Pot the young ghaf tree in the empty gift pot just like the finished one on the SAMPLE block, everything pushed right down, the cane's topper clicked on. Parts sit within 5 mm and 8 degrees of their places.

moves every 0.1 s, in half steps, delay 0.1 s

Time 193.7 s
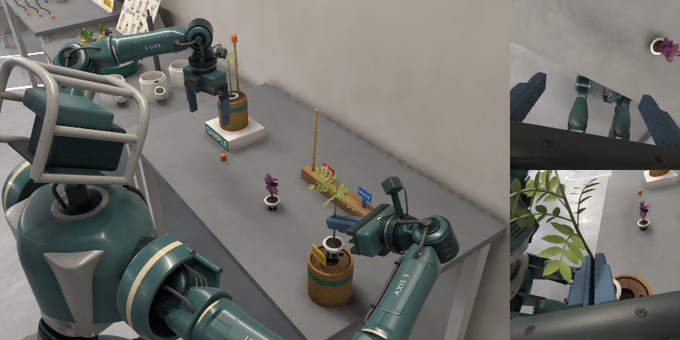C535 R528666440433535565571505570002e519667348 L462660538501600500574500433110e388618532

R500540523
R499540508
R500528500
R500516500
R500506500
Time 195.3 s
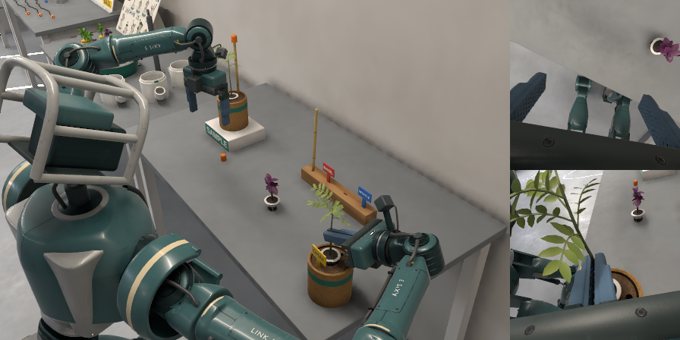C535 R528683447433534566571505570002e520667350 L462660538501600500574499433110e388618532

R500514500
hold
hold
R500506500
R500502500499500502522
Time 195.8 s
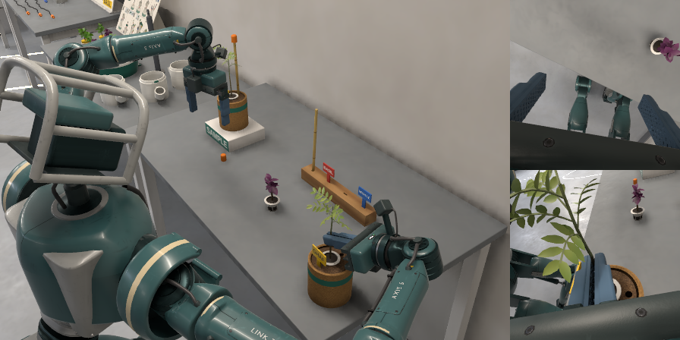C535 R528684447433534566571505570002e520667350 L462660538501600500574499433110e388618532

hold
R499498502500500500500
hold
R500500500
hold
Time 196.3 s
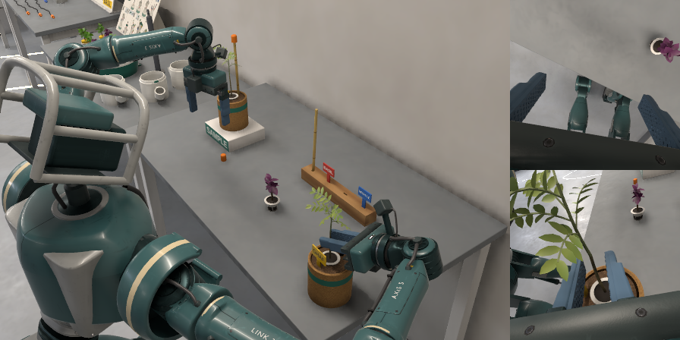C535 R528685447433534566571505570024e520667350 L462660538501600500574499433110e388618532

R501500498
R507494492
R516486485 L499502502500500500479
R529478472 L500510511500498500500
R539470463 L501524526500496500460
R544466459 L502544547500492500467
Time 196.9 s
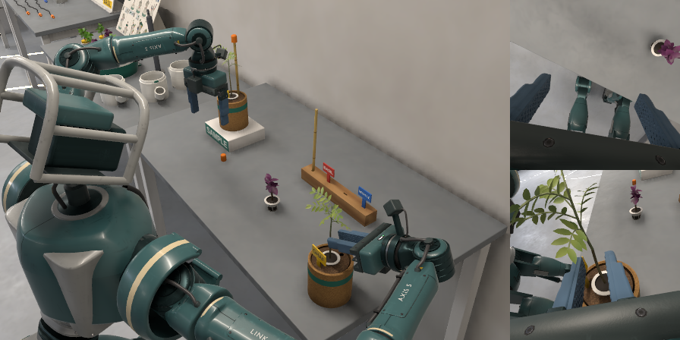C535 R533681442433534566571505570024e520667349 L462662540501600500575499433096e388619532

R542466460 L503560565500488500460
R532474469 L503572575500488500464
R520484480 L502576577500488500471
R510492491 L502580577500486500500e514538520
L502580577502486501500
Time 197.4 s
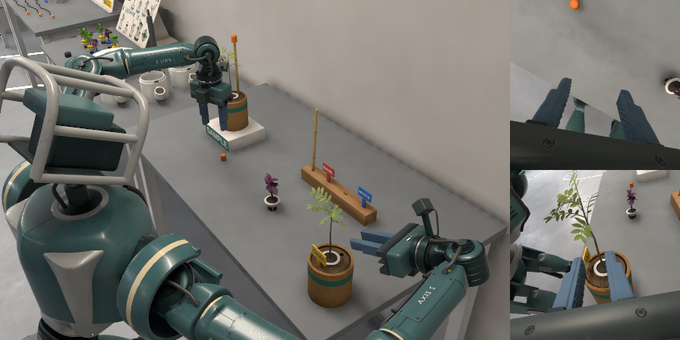C535 R541674434433534566571505570024e520666350 L463679558500600499581499442051e390628539

R500500500 L504580573502488501500
L502582571500488500500
L501578568500490500500
L503574563502490501500
L503556546503492499500
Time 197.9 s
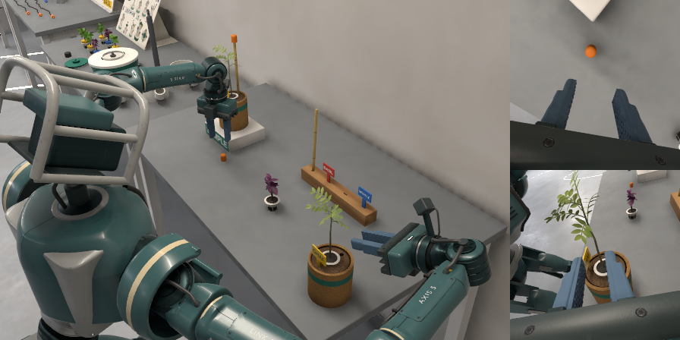C535 R541674434433534566571505570024e520666350 L464701578500600499587500451044e397641543

L503536529
L501514515500498500500
L501504504
hold
hold
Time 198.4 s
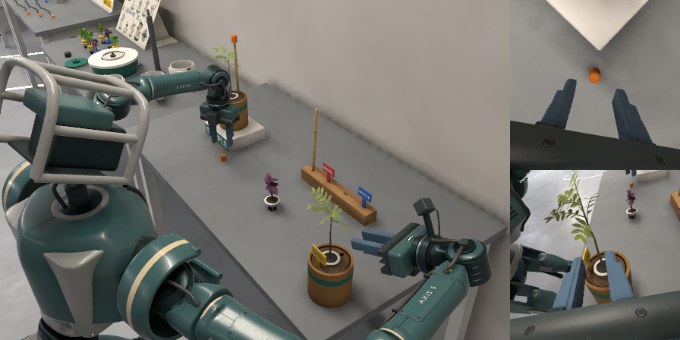C535 R541674434433534566571505570024e520666350 L464708583500600499589500454044e401647544

hold
hold
L500508500500500500493
L501520498500500500488
L501536498
L500546500
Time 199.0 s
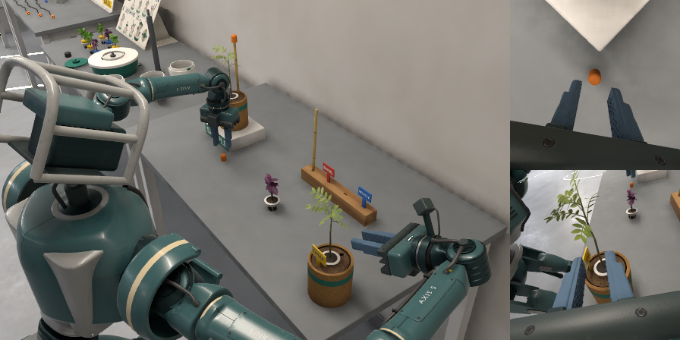C535 R541674434433534566571505570024e520666350 L464711583500600499589500454032e401648544

L498550499
L500546500
L500532500
L500518500
hold
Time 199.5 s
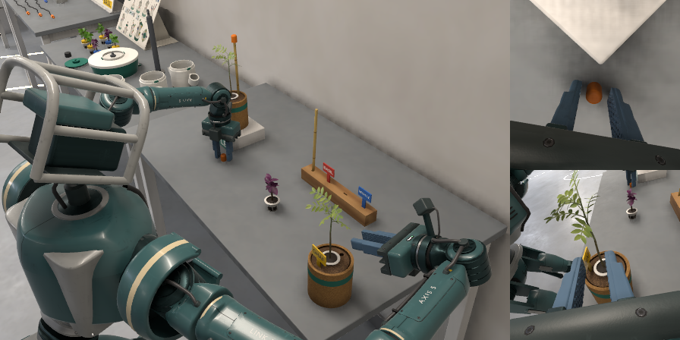C535 R541674434433534566571505570024e520666350 L464722583500600499589500454032e401653545

L500502500
hold
hold
L500500500500500500468
hold
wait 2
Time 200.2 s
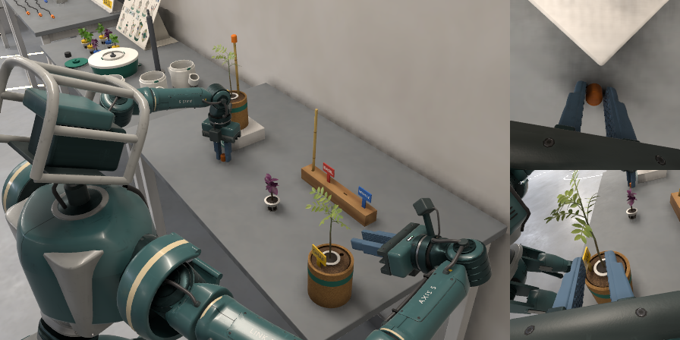C535 R541674434433534566571505570024e520666350 L464722583500600500589500454018e401654545

hold
hold
L500496500
L500488500
L500472500
L500456500
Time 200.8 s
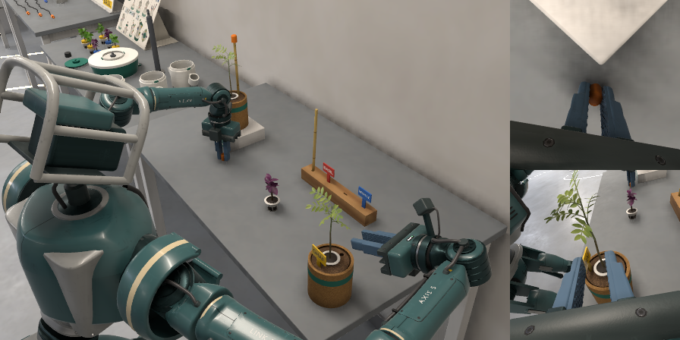C535 R541674434433534566571505570024e520666350 L464721583500600500589500454014e401653545

L500442500
L500432500
L500438500
L500454500
L502472501
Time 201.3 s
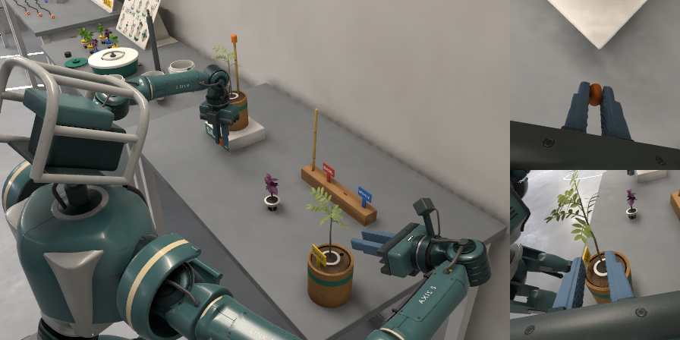C535 R541674434433534566571505570024e520666350 L464706583500600500589500454014e400647544

L500488500
hold
L500500500
hold
R500498500 L502498501e501492496
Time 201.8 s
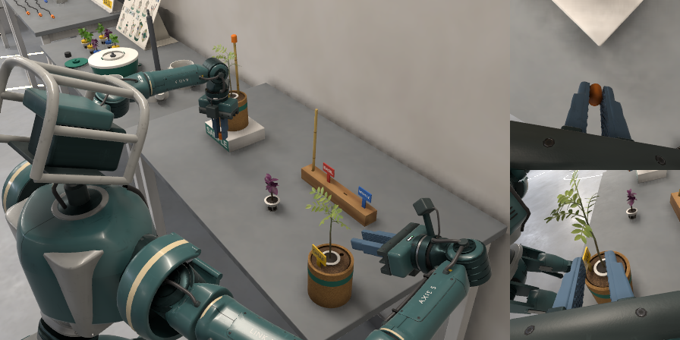C535 R541674434433534566571505570024e520666350 L464702583500600500589500454014e401646544

R500490500e500490500 L500490500e501482498
R500478500e500478500 L500478500e498474499
R500468500e500466500 L500468500e497466501
R500458500e500456500 L500458500e498458499
R500448500e500452500 L500448500e498450499
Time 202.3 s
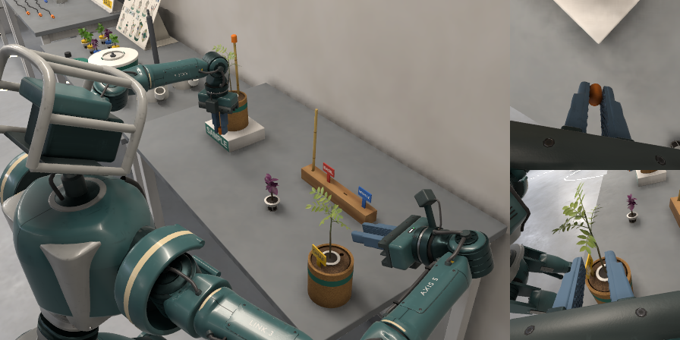C535 R541668434433534566571506570024e520661350 L464697583500600500589500454014e401640543

R500440500e501452503 L500440500e499448497
R500446500e501454503 L500446500e499452497
R500452500e500454500 L500452500e498454499
R500458500e500454500 L500460500e498456499
R500454500e500454500 L500456500e498454499
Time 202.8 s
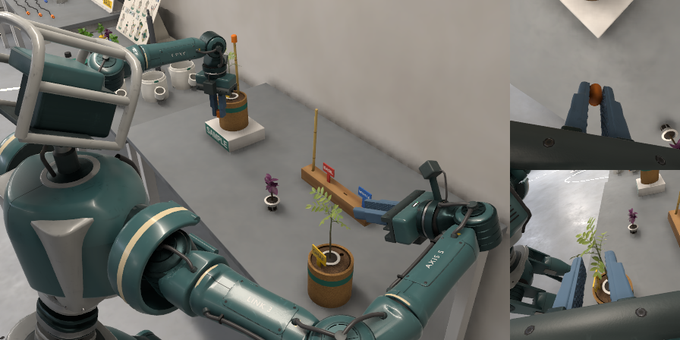C535 R541654434433534566571506570024e521649350 L464682583500600500589500454014e401627543

R500454500e500454500 L500454500e498454499
R500456500e500454500 L500452500e498454499
R500458500e500456500 L500458500e498456499
R500456500e500456500 L500458500e498456499
R500458500e500456500 L500458500e500456500
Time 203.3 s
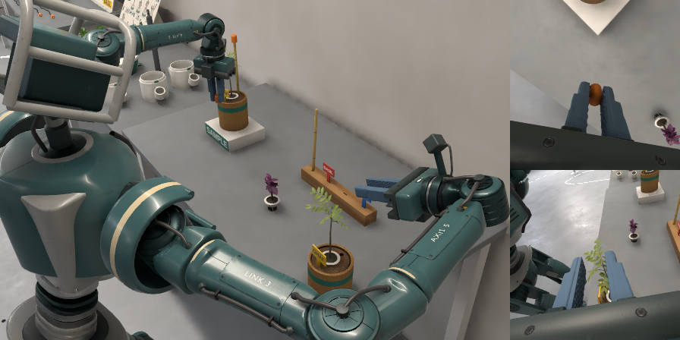C535 R541642434433534566571505570024e521636350 L464670583500600500589500454014e401615543

R500456500e500454500 L500456500e500456500
R500454500e500456500 L500454500e500454500
R500458500e500456500 L500458500e498456499
R500468500e500458500 L500466500e497460501
R500478500e498468499 L500480500e497470501
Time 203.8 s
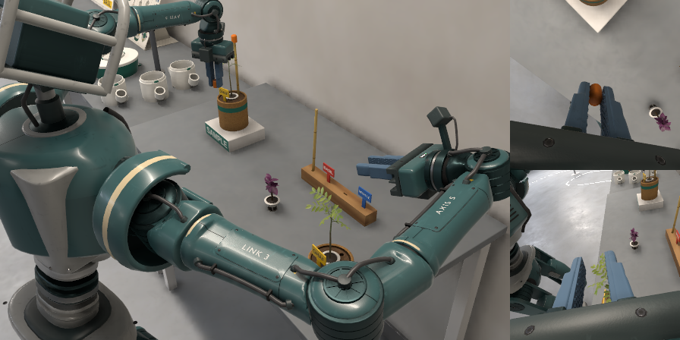C535 R541630434433534566571505570024e521624350 L464658583500600500589500454014e401602543

R500490500 L500492500
hold
hold
hold
hold
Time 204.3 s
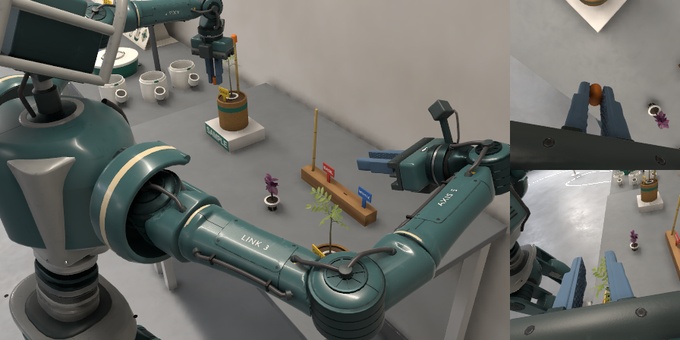C535 R542628434433534566571505570024e520620350 L464657583500600500589500454014e401599543

hold
B501502496
B503504486
B505507474
B507510463
B508513453
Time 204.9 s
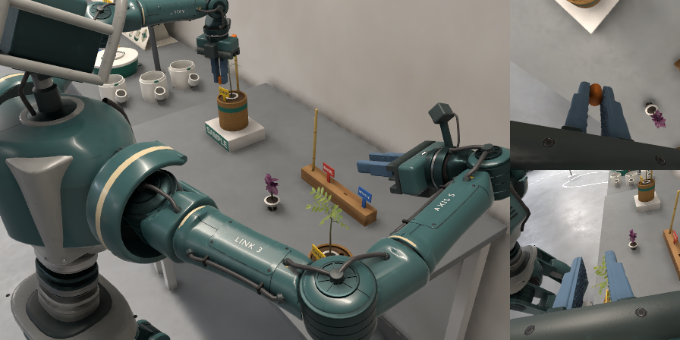C535 R541628431435534568574505567024e517620347 L470656583500600500587500451014e405599545

B510515444
B512517437
B514518431
L502500501 B514520426
B515520423
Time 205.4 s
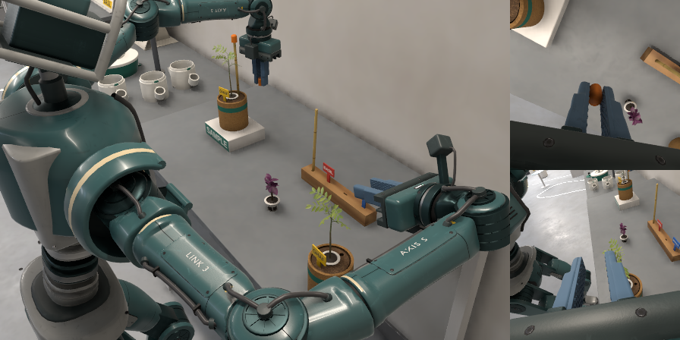C535 R537628412452534581587505550024e496620336 L501656576500600500574500433014e429599553

L500498500501500498500 B515520423
B515520423
L500500500 B514520425
B513519429
B512517436
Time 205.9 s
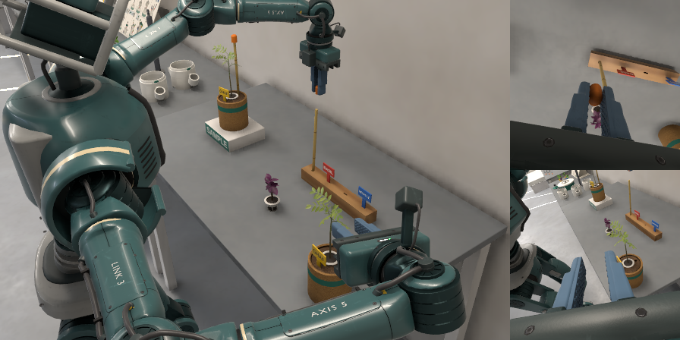C535 R526628389477534591597505522024e464620328 L538656556500600500552500414014e463599555

B511515443
B509512453
B507510463
B504507473
B502504485
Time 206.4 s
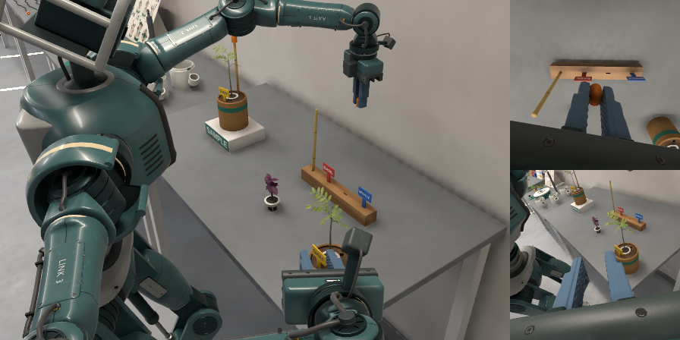C535 R514628374497534594600505501024e440620328 L561656536500600500533500406014e488599550

hold
hold
hold
hold
L487498508500496500500
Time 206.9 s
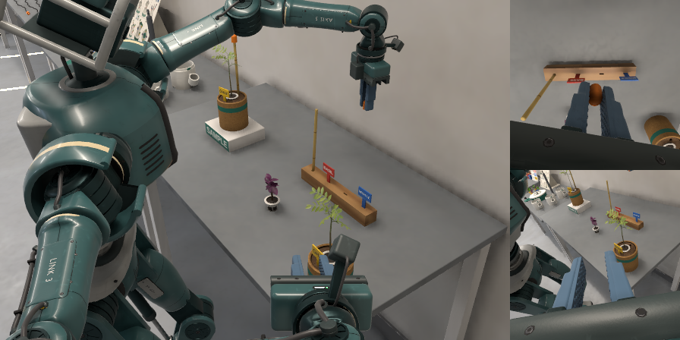C535 R513628373498534594600505500024e439620328 L562656534500600500531500405014e489599550

L472494520500492500500
L451492538500488500500
L431492550499482502500
L418496558499478502500
L416500557499478502500e428502583
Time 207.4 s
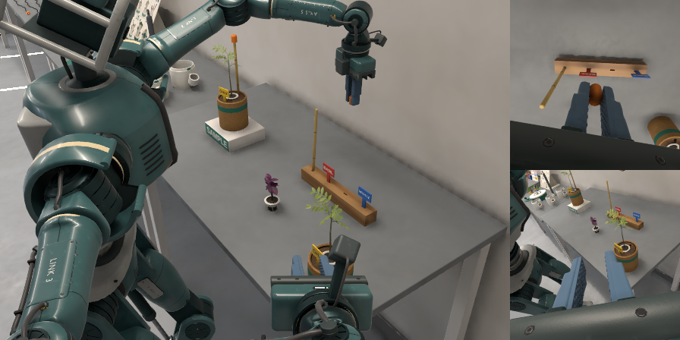C535 R513628373498534594600505500024e439620328 L552655541500600500540500408014e480594562

L426510552499482502500
L442518543499486502500
L463520525499490502500
L483518511
hold
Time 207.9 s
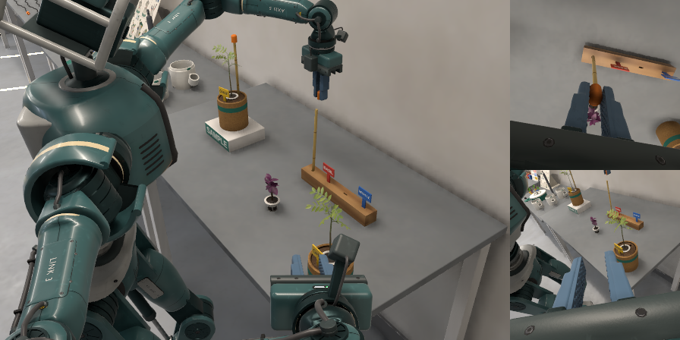C535 R513628373498534594600505500024e439620328 L535658553500600499554499416014e465596579

L500504500
hold
L500500500
L500500500
L499502497502500501500
L496504492
L493506485501500503500
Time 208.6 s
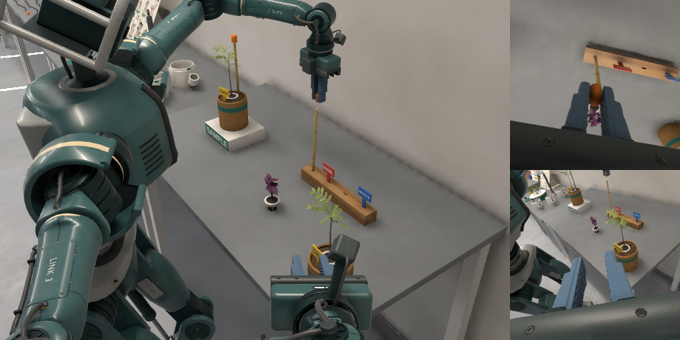C535 R513628373498534594600505500024e439620328 L534659553499600500554500416014e464597579

L492510482
L493514485501500503500
L496514492
L499514497
L498514499
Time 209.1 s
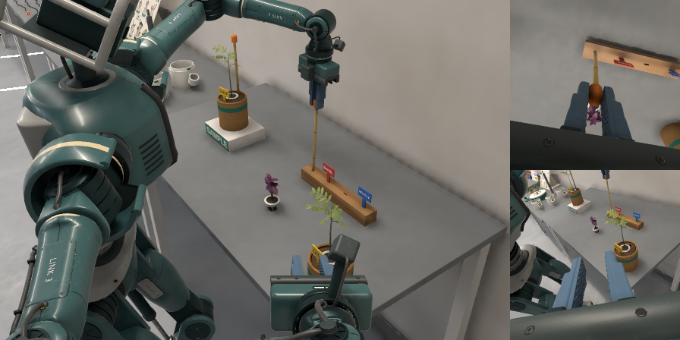C535 R513628373498534594600505500024e439620328 L533662550497600501554502416016e466597578

L498512499e501514504
L500508500e500518506
hold
hold
hold
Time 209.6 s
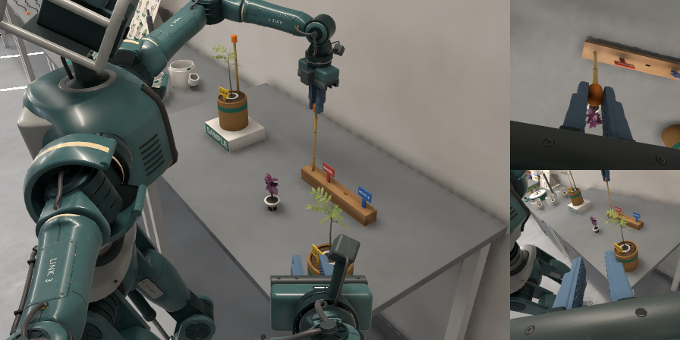C535 R513628373498534594600505500024e439620328 L532665550497600501554502416017e466600579

L500502500
L500506500
L500512500
L500516500
L500514500
L497516501
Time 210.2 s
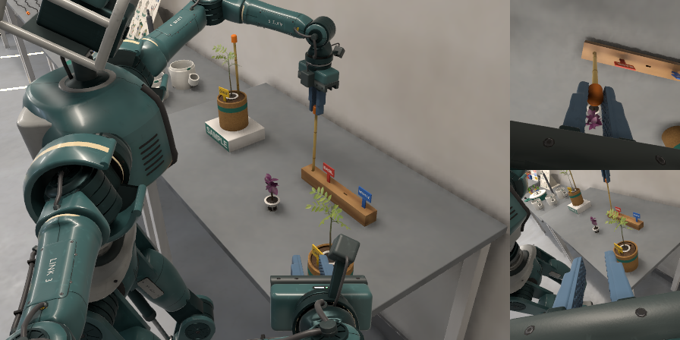C535 R513628373498534594600505500024e439620328 L532666550498600501554502416017e466601579

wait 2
L499512502
L499508502
L499502502
L501494503
L501490503
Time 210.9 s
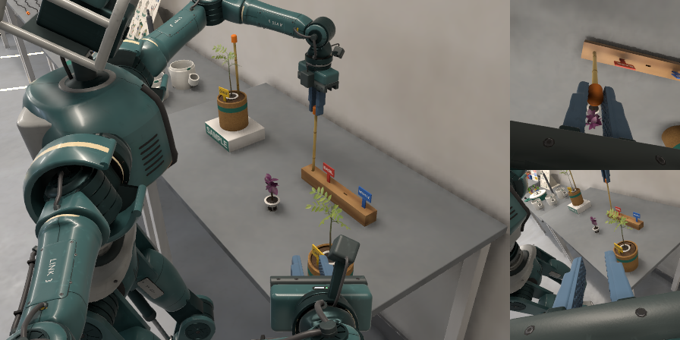C535 R513628373498534594600506500024e439620328 L532666549497600500554502416017e466601579

L500490500
hold
hold
hold
L500490500
L500476500
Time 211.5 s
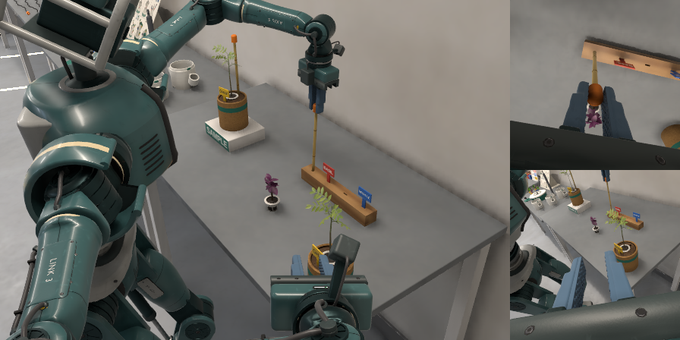C535 R513628373498534594600505500024e439620328 L532665550497600500554502416017e466600579

L502458501
L503442499
L503426492502496501500
L504418482500492500500e502462482
L508426460500480500500
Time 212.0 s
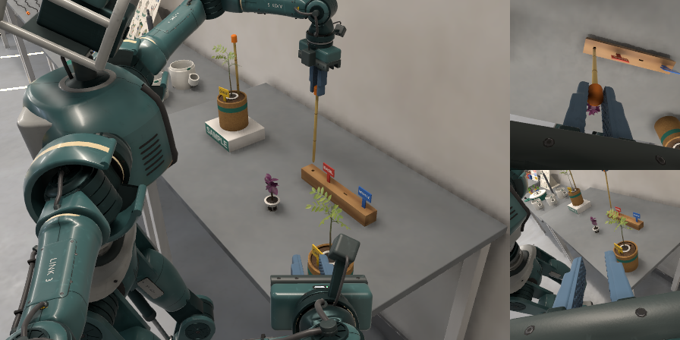C535 R513628373498534594600505500024e439620328 L533650549497600501556502417017e465596578

L511440434500468500500
L515466405501456498500
L517488385501446498500
L518498377501442498500e544474431
L519500375499442497500e542472424
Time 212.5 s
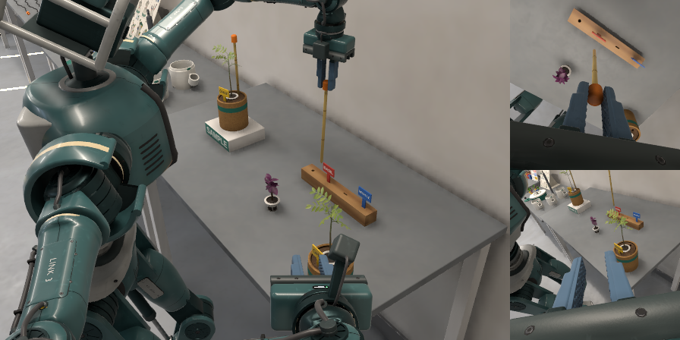C535 R513628373498534594600505500024e439620328 L536639525498600500583502444017e472587567

L519498375499442497500e540476419
L518500379499442497500e539484414
L519500380501440498500e535488406
L520500378501440498500e532492399
L519500375501440498500
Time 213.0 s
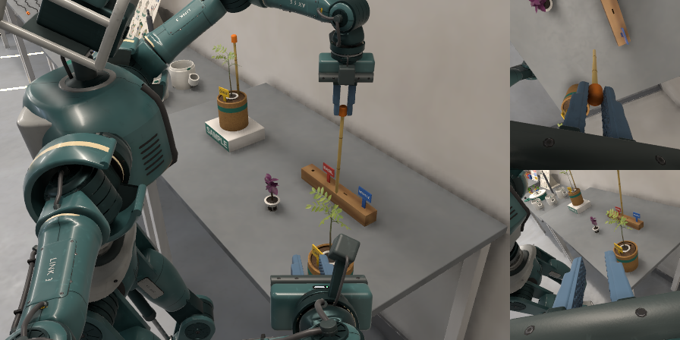C535 R513628373498534594600505500024e439620328 L541639492499600500600501496017e484582543

L517500374501442498500
L515500380501444498500
L510502387499446496500
L496504405499458496500
L481502428501472498500
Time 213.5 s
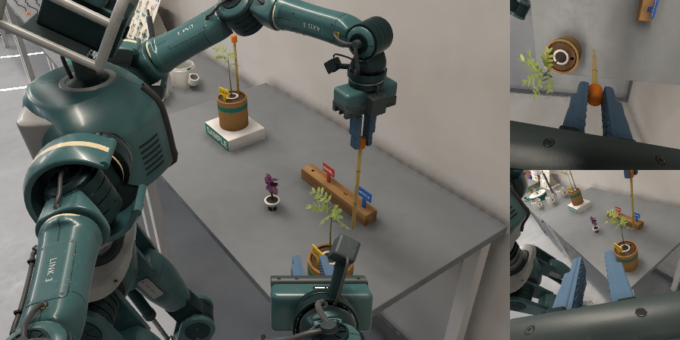C535 R513628373498534594600506500024e439620328 L545639459500600500589500546017e489585512

L477500456500486500500
L480500480
L487500493
hold
L500500500
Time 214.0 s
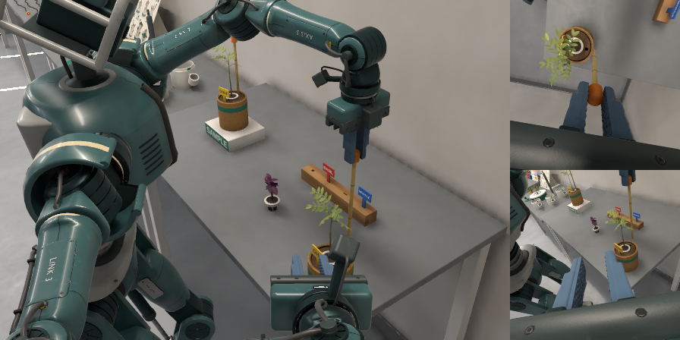C535 R513628373498534594600505500024e439620328 L540639451500600501584499554017e488585505

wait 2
L497502497
L492504493498500499500
L485506488
L481508487e492488499
L485516488
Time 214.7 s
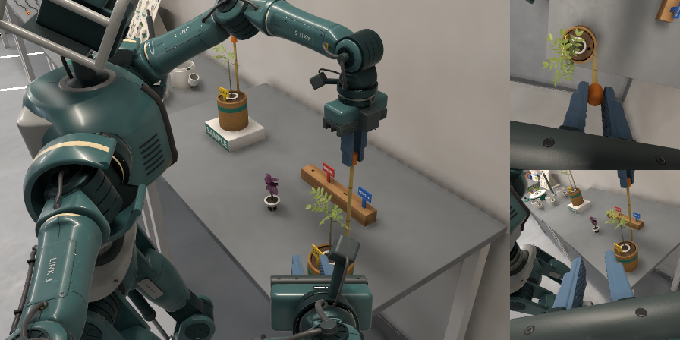C535 R513628373498534594600505500024e439620328 L538640449501600500584500554017e488584505

L491522490499500497500
L497528497
L501530503
L503532503
L504534501
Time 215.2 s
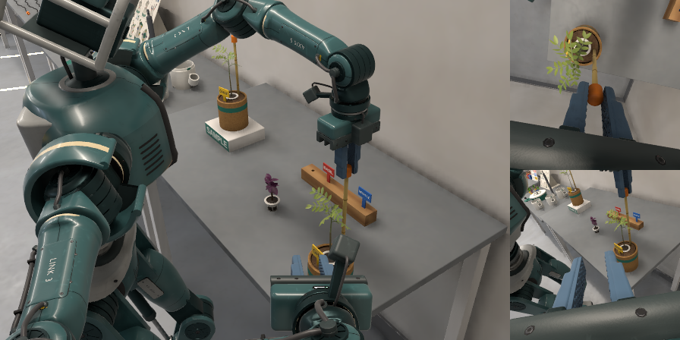C535 R513628373498534594600505500024e439620328 L536646448501600499584499554017e488584506

L504530501
L502524501
L502514501
L500508500
hold
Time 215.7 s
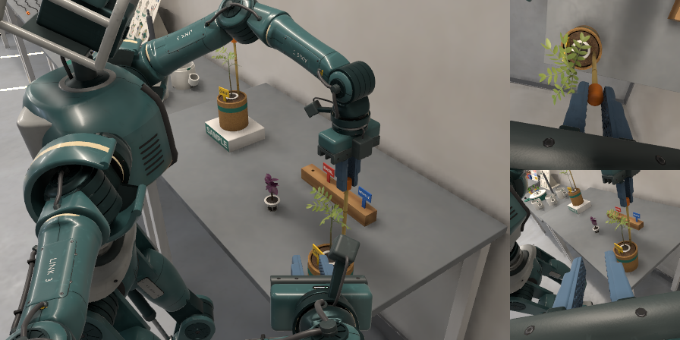C535 R513628373498534594600505500024e439620328 L537653448501600499584500554017e489587506

hold
L502504501
hold
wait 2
L503504499500500500510
L503504499500500500503
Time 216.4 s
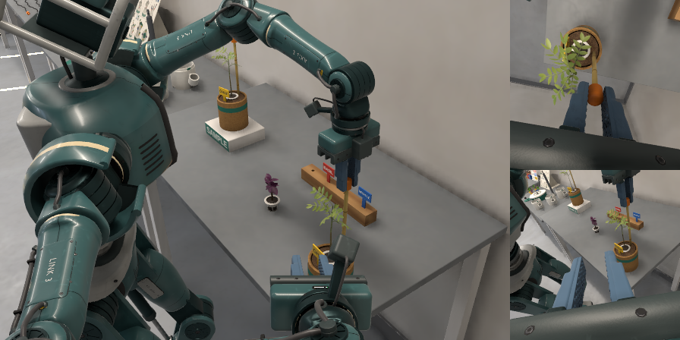C535 R512628373498534594600505500024e439620328 L537653448501600499584500554017e490587506

hold
L500498500
L500498500500500500507
hold
L500500500
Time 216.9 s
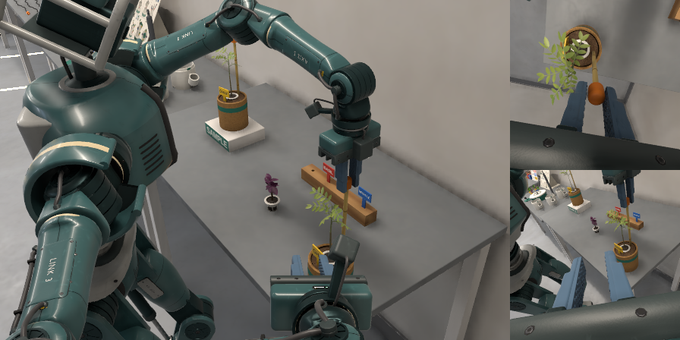C535 R513628373498534594600505500024e439620328 L537654448501600499584500554022e490587506

hold
L500498500
L500492500
L500482500500500500510
L500466500
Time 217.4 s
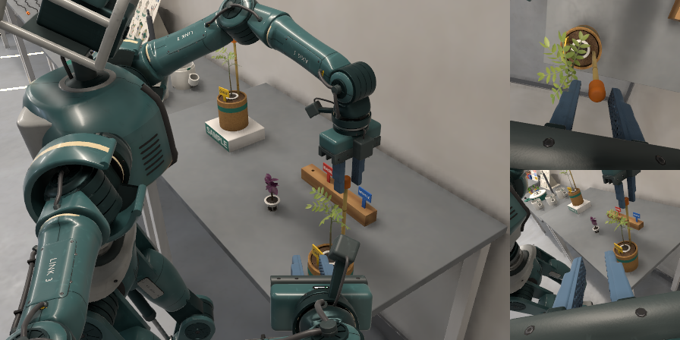C535 R513628373498534594600505500024e439620328 L537653448501600499584500554034e490587506

L499452502500500500515
L499444502
L500440500
L498450499
L500466500
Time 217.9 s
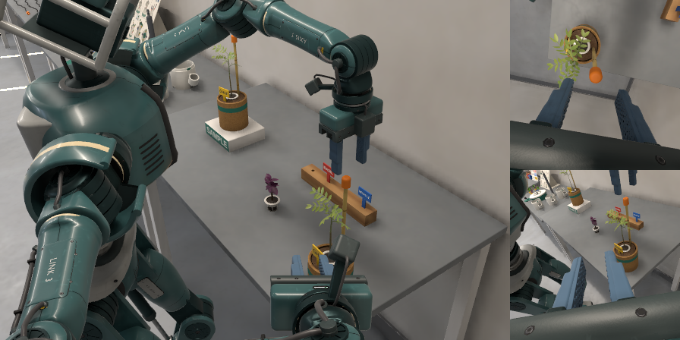C535 R513628373498534594600505500024e439620328 L537640448501600499584500554050e487583505

L500484500
hold
hold
L499508502499500502493
L499516504497500501486
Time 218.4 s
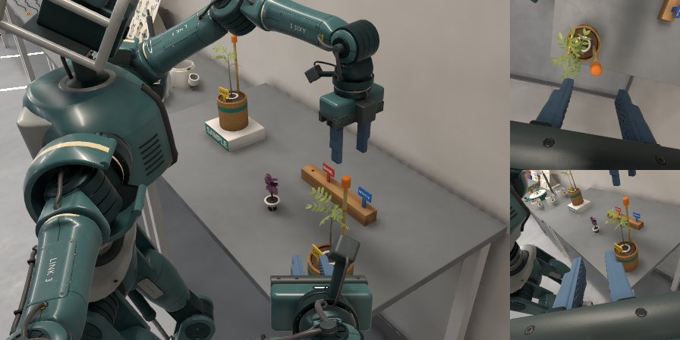C535 R513628373498534594600505500024e439620328 L537636448501600499584500554050e486582505

L498530506497500501500
L497540508497500503494
L497548503e506510513
L500550500498500499500e506508506
L500546500
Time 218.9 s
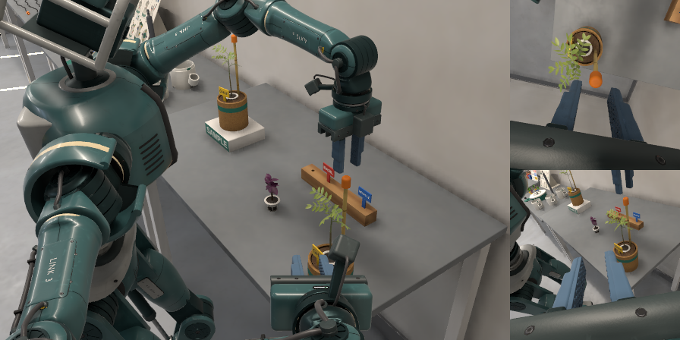C535 R513628373498534594600505500024e439620328 L536644449499600497584503554032e488584508

L500538500
L500526500
L499514497
L498506499
hold
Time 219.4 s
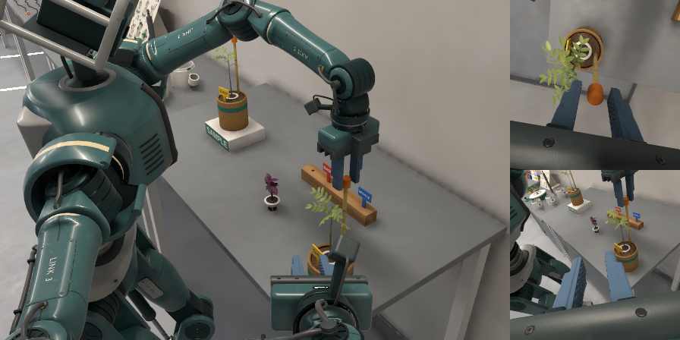C535 R513628373498534594600505500024e439620328 L536653449500600496584502554032e490586509

hold
hold
L501500498500500500468
hold
L500500500
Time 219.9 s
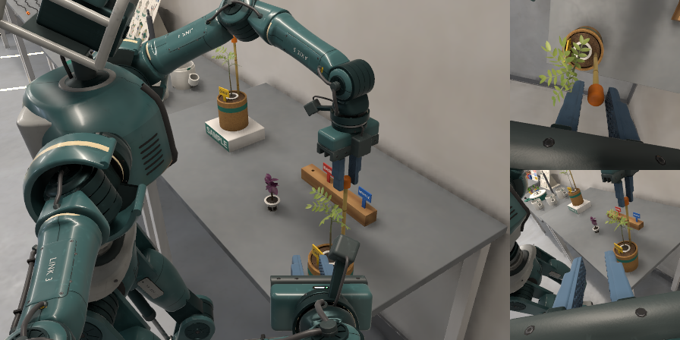C535 R513628373498534594600505500024e439620328 L536653449500600496584502554022e490586509

hold
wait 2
L500498500
L499494497
L499488496502500501500
L498482495
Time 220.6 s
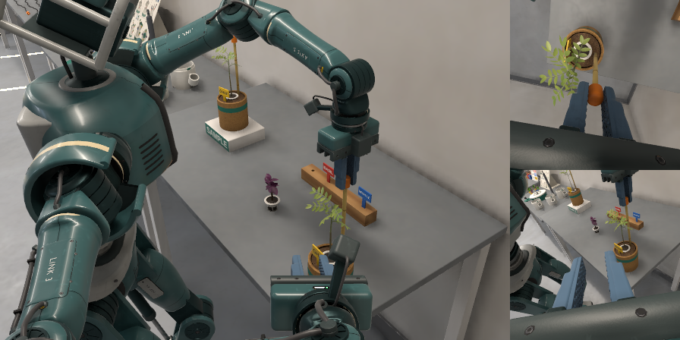C535 R513628373498534594600505500024e439620328 L536653449500600496584502554017e490586509

L498482495503500499500
L499486496504500499500
L501496496
L503510499
L504518501501500498500
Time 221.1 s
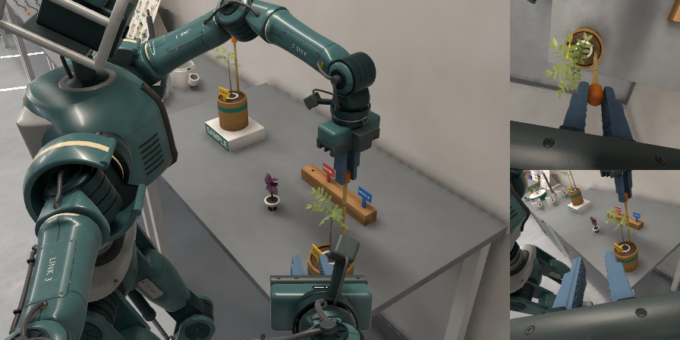C535 R513628373498534594600505500024e439620328 L536649447500600499584501554017e489586506

L503520503
L502516501
L502512501
L502506501
hold
